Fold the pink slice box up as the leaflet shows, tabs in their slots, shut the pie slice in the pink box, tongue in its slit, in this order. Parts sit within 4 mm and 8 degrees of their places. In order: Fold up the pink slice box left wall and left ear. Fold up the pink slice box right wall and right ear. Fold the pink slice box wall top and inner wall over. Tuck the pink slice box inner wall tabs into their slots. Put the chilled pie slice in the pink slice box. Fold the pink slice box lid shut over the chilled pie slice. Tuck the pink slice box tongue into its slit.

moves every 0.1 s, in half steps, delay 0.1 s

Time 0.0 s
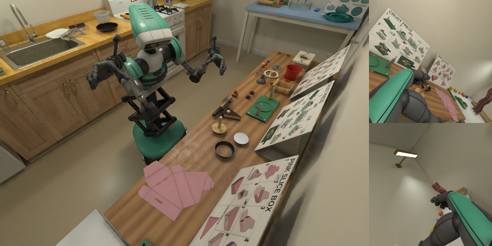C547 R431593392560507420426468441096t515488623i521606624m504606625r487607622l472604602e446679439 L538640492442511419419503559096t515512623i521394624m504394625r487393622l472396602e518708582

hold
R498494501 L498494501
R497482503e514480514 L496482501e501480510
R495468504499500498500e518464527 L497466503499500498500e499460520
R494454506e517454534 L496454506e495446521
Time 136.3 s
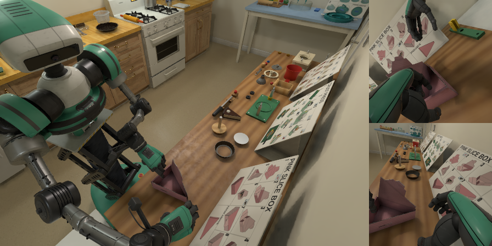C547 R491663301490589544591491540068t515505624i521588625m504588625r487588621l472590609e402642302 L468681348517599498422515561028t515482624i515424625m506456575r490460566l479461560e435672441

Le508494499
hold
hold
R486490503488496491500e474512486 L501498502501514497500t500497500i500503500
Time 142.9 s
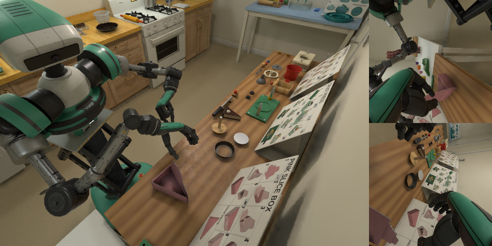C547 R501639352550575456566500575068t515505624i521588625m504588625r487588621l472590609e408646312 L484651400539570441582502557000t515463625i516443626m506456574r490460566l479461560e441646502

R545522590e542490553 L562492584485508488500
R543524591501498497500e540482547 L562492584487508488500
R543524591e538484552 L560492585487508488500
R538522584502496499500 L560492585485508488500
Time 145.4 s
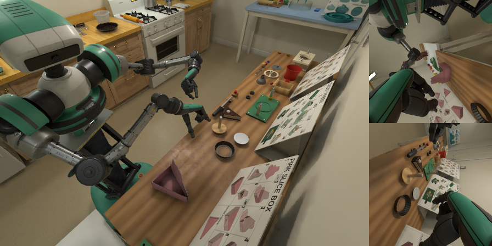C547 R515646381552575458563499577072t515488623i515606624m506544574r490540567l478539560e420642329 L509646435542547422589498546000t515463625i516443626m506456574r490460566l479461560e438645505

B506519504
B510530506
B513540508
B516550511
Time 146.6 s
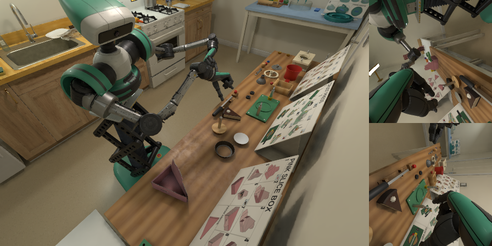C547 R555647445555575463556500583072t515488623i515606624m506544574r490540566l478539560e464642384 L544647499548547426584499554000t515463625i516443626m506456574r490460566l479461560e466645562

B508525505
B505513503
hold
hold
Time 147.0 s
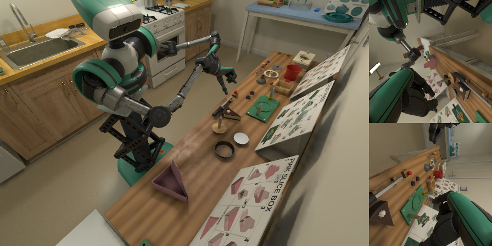C547 R559646453555575463556500583072t515488623i515606624m506544574r490540566l478539560e469642391 L548646506549547426584498555000t515463625i516443626m506456574r490460566l479461560e469645568

R496498495
hold
hold
hold
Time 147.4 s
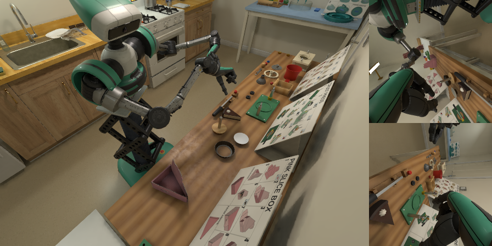C547 R558646452556575464555499583072t515488623i515606624m506544574r490540566l478539560e469642391 L547646505549547427584498555000t515463625i516443626m506456574r490460566l479461560e469645568

hold
hold
hold
hold
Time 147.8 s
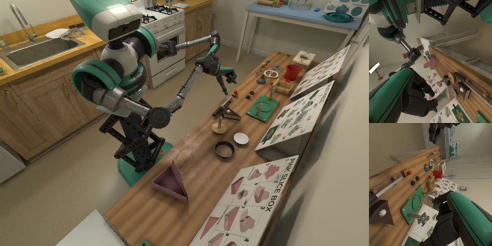C547 R558646452556575464556499583072t515488623i515606624m506544574r490540566l478539560e469642391 L547646505549547427584498555000t515463625i516443626m506456574r490460566l479461560e469645568

hold
hold
hold
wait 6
R501530497t501508502i500492502
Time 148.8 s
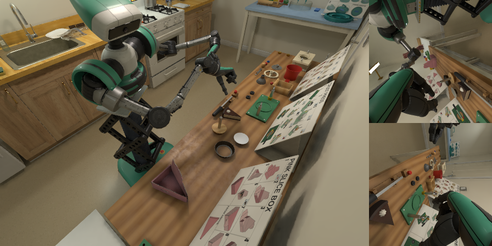C547 R558646452556575464556499583072t515488623i515606624m506544574r490540566l478539560e469642391 L547646505549547427584498555000t515463625i516443626m506456574r490460566l479461560e469645568

R503562497t501513502i500486502
R503578497t500509502i500490502
R503576497t500514502i500486502m500500498r500500498l501500498
R503576497500502500500t500501499i500499499m501500500r500500499l501500500
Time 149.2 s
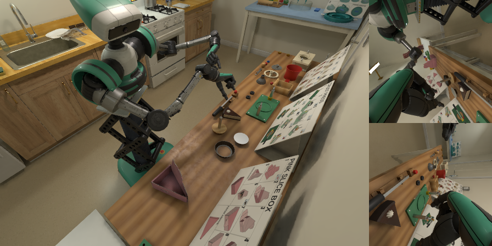C547 R559659451556575463556499583054t515499625i515593626m506544574r490540566l478539560e466649390 L547646505549547427584498555000t515463625i516443626m506456574r490460566l479461560e469645568

R503572497i500501499m500500501
R502544499t500496498i500503498m500500501r500500501l500500501
R500514500t500502500i500499500
R500500500t500513500i500486500m500500498r500500499l500500499
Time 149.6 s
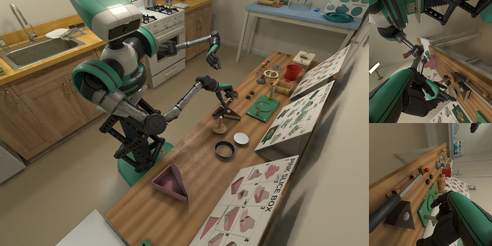C547 R560671451555575463556499583052t515501624i515591625m506544574r490540566l479539559e463652390 L547646505549547427584498555000t515463625i516443626m506456574r490460566l479461560e469645568

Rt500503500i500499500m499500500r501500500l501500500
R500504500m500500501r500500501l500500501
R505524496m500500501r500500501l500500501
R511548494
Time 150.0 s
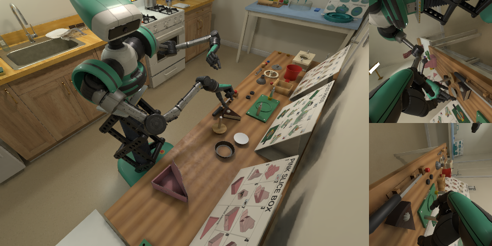C547 R560672451555575463556499583046t516505624i515588625m506544574r490540566l479539560e463653390 L547646505549547427584498555000t515463625i516443626m506456574r490460566l479461560e469645568

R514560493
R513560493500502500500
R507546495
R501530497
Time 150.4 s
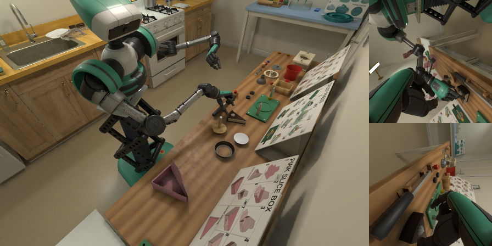C547 R563684449554575462557500582047t515504624i515589625m506544574r490540567l479539560e461656392 L547646505549547427584498555000t515463625i516443626m506456574r490460566l479461560e469645568

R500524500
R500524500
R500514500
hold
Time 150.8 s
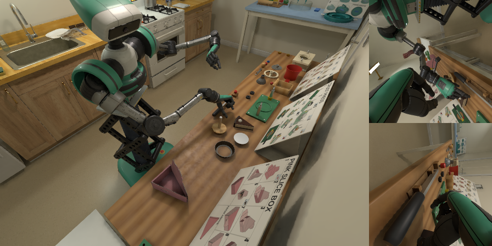C547 R563689450555575462557500582047t515504624i515589625m506544574r490540567l479539560e460657393 L547646505549547427584498555000t515463625i516443626m506456574r490460566l479461560e469645568

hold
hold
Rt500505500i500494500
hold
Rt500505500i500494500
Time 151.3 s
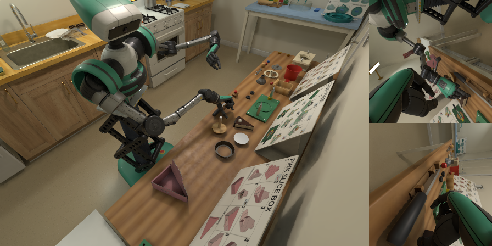C547 R563689449555575462557500582041t515508624i515585625m506544574r490540567l479539560e460657393 L547646505549547427584498555000t515463625i516443626m506456574r490460566l479461560e469645568

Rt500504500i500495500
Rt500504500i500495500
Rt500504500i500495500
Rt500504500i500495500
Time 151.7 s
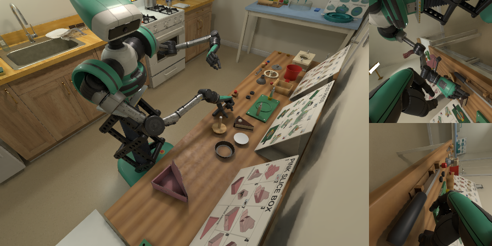C547 R563689449555575462557500582034t515513624i515578625m506544574r490540567l479539560e460657393 L547646505549547427584498555000t515463625i516443626m506456574r490460566l479461560e469645568

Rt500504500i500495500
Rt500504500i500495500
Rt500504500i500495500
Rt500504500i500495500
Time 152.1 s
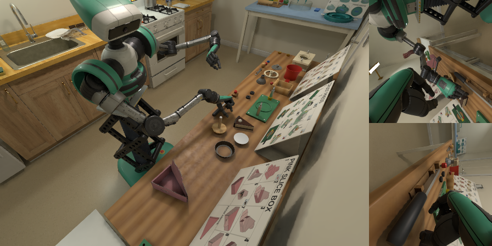C547 R563689449555575462557500582026t515517624i515572625m506543574r490540567l479539560e460657393 L547646505549547427584498555000t515463625i516443626m506456574r490460566l479461560e469645568

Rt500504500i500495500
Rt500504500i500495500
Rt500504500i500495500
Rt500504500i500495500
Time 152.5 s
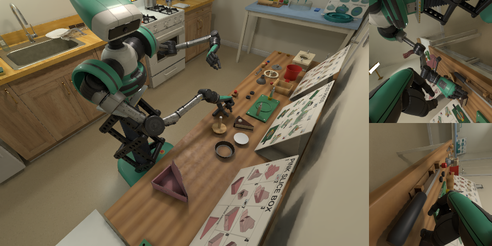C547 R563689449555575462557500582018t515522624i516566625m506543574r490540567l479539560e460657393 L547646505549547427584498555000t515463625i516443626m506456574r490460566l479461560e469645568

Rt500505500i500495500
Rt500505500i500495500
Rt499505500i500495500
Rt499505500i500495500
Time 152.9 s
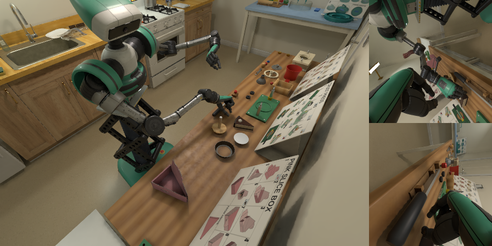C547 R563689449555575462557500582009t515528624i516560626m506543574r490540567l479539560e460657393 L547646505549547427584498555000t515463625i516443626m506456574r490460566l479461560e469645568

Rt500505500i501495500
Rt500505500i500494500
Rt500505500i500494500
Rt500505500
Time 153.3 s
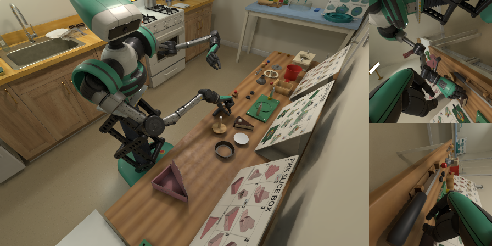C547 R563689449555575462557500582000t515534625i516554626m506543574r490540567l479539560e460657393 L547646505549547427584498555000t515463625i516443626m506456574r490460566l479461560e469645568

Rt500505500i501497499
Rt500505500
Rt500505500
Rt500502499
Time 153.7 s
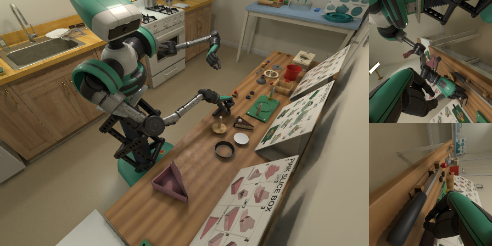C547 R563689449555575462557500582000t515539625i517552625m506543574r490540567l479539560e460657393 L547646505549547427584498555000t515463625i516443626m506456574r490460566l479461560e469645568

Rt500506498i500494498m500500498r500500498l500500498
Rt501507497i501491497m500500497r500500497l501500497
R500490500500498500500t501503499i501496499r500500498l501500498
R499470498500494500500t500488501i499513502m500499500l501500500
R508456487500494500500t500472501i498528502m500500502r500500502l500500502
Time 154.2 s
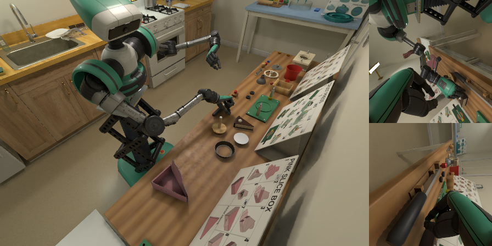C547 R563688450555575463556500583000t515539624i517551625m506544572r490540564l479539557e460656392 L547646505549547427584498555000t515463625i516443626m506456574r490460566l479461560e469645568

R522452467500496500500t500466500i499531500m500500503
R536462445t500476499i499526498
R545474431
R547488430
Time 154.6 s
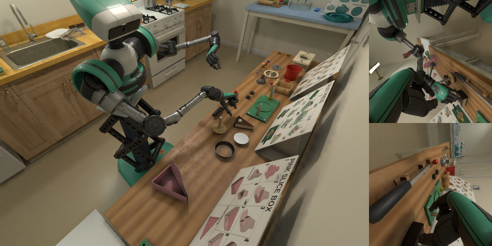C547 R568679441556575464554500584044t515506625i515586626m506543575r490540566l479539559e463651387 L547646505549547427584498555000t515463625i516443626m506456574r490460566l479461560e469645568

R544502438
R531506455
R512504481
hold
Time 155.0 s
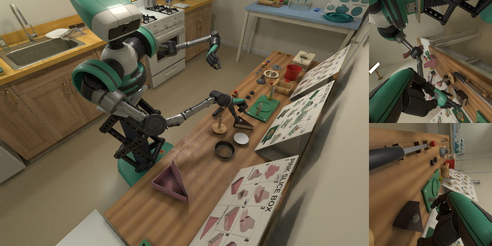C547 R576679430556575464554500584048t515504624i515590625m506543575r490540566l479539559e464648386 L547646505549547427584498555000t515463625i516443626m506456574r490460566l479461560e469645568

hold
hold
hold
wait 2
R498518501
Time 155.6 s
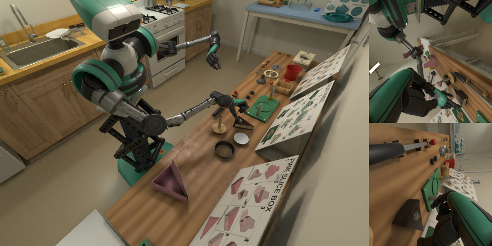C547 R576679430556575464554500584048t515504624i515590625m506543575r490540566l479539559e464648386 L547646505549547427584498555000t515463625i516443626m506456574r490460566l479461560e469645568

R499536503
R499538503
R500528500
R499522498
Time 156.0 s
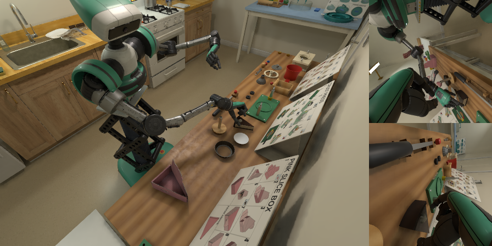C547 R576686430556575464554500584048t515504624i515590625m506543575r490540566l479539559e463650387 L547646505549547427584498555000t515463625i516443626m506456574r490460566l479461560e469645568

R499520498
R500512500
hold
hold
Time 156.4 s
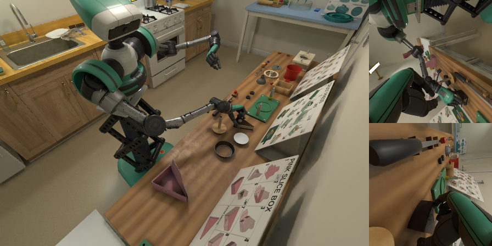C547 R576689430556575464554500584048t515504624i515590625m506543575r490540566l479539559e463651388 L547646505549547427584498555000t515463625i516443626m506456574r490460566l479461560e469645568

Rt500504500i500497500
Rt500506500i500494500
hold
Rt500505500i500495500
Rt500504500i500495500
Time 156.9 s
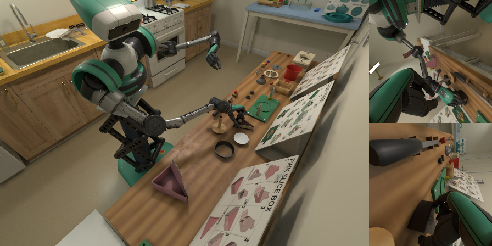C547 R576689430556575464554500584040t515509624i515584625m506543575r490540566l479539559e463651388 L547646505549547427584498555000t515463625i516443626m506456574r490460566l479461560e469645568

Rt500504500i500495500
Rt500503500i500495500
Rt500503500i500495500
Rt500504500i500499500
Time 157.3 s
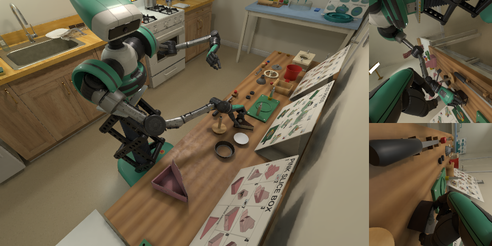C547 R576689430556575464554500584032t515514624i515578625m506543575r490540566l479539559e463651388 L547646505549547427584498555000t515463625i516443626m506456574r490460566l479461560e469645568

Rt500501500i500498500
Rt501505499i501494499m500500498r500500498l500500499
Rt501506499i501492499m500500497r500500497l500500497
Rt501507499i501492499m500500497l501500497
Rt500507500m500500497r500500497
Rm500500497r500500497l501501498
Rm500500497r500500497l500500498
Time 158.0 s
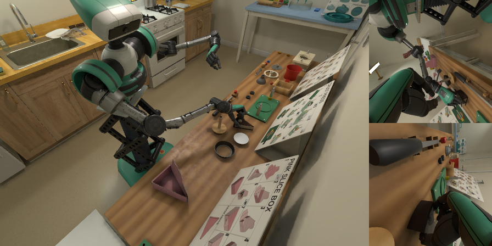C547 R576689430556575464554500584030t515515624i515577625m506543570r490540562l479539556e463651388 L547646505549547427584498555000t515463625i516443626m506456574r490460566l479461560e469645568

Rm500500497r500500497l500500498
R498498501
R498488501t500507499m500500497r500501498l500501498
R500474500
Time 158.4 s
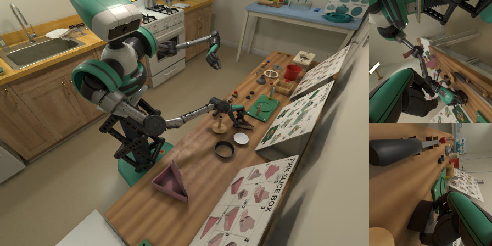C547 R576689430556575464554500584030t515515624i515577625m506543567r491540559l479539554e463651387 L547646505549547427584498555000t515463625i516443626m506456574r490460566l479461560e469645568

R502454499
R500438500m500501499r499501499l500501499e510476486
R500424500500502500500
R498416501500504500500
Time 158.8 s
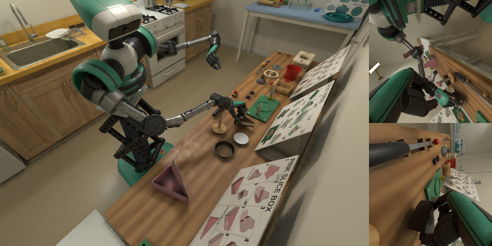C547 R576679430556575464554500584031t515515624i515577625m506544565r490541558l479541552e465647385 L547646505549547427584498555000t515463625i516443626m506456574r490460566l479461560e469645568

R492414496500506500500
R484416491500506500500 L498500494
R474422482500506500500 L496498465500502500500
R466428476500506500500 L495496434
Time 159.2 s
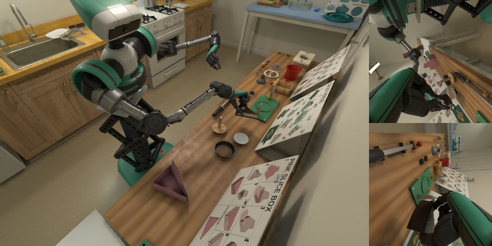C547 R574661429555575462557499582031t515515624i515577625m506544565r490541557l478541552e466642381 L547646504549547427584498555000t515463625i516443626m506456574r490460566l479461560e470646567

R454438467500506500500 L496494417500502500500
R443448461500506500500 L495496415500502500500
R438454458 L493496415500504500500e526510472
R438456458499506503500 L494496417e527508469
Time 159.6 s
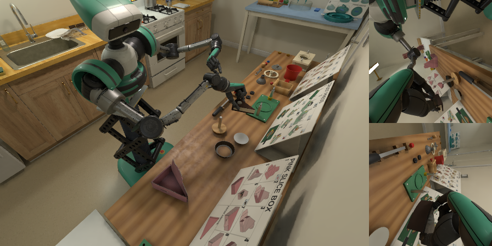C547 R563648421554574460561499579031t515515624i515577625m506544565r490541557l478541552e461642372 L547646487547547426585498553000t515463625i516443626m506456574r490460566l479461560e476649561

R436468457499506503500 L494496417500502500500e528510465
R433482454501506502500 L494496417498504501500e528510460
R429492451501506502500 L494496417
R429492451501506502500 L494494417500502500500
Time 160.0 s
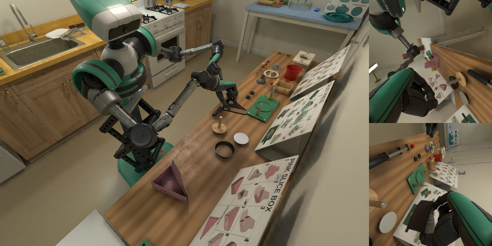C547 R549642412552574458564499577031t515515624i515577625m506544565r490541557l478541552e453642361 L546645469545547424586499551000t515463625i516443626m506456574r490460566l479461560e482651553

R427492452500506500500 L494496417500502500500
R428492453498506501500 L494496417500504500500
R429492451499506503500 L494496417
R435492455501506502500 L496496418500502500500
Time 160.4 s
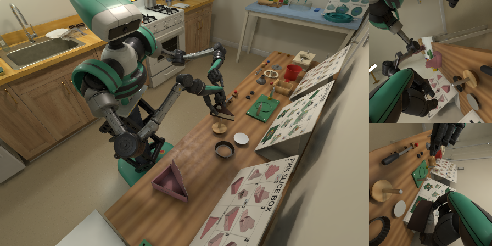C547 R534640401551574455567499574031t515515624i515577625m506544565r490541557l478541552e440643351 L545645450543548424587499549000t515463625i516443626m506456574r490460566l479461560e488652541

R458496472 L496496418
R484500491 L496496423499502498500
L496498453
hold
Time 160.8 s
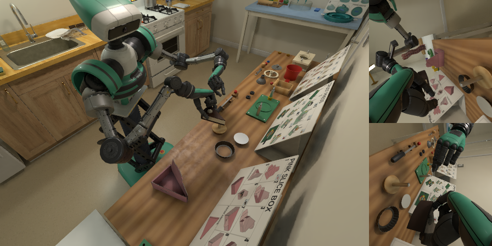C547 R526640396550574455568499573031t515515624i515577625m506544565r490541557l478541552e435642348 L544644433542548423588499547000t515463625i516443626m506456574r490460566l479461560e492652531

L499498503498500501500
R498498501 L499498503
hold
hold
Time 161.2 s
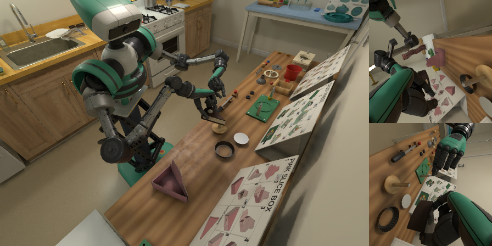C547 R527640397549574455568499573031t515515624i515577625m506544565r490541557l478541552e435642348 L544644433542548423588500547000t515463625i516443626m506456574r490460566l479461560e492652531

hold
hold
R499498498
hold
